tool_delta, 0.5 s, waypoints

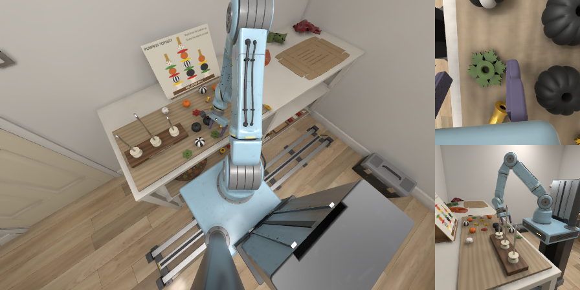R -35 648 445, -36 84 -41, -75 0 66, 68. Camera 703, 0 89 46, 100 0 0

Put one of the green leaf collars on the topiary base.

R485493523500500500500
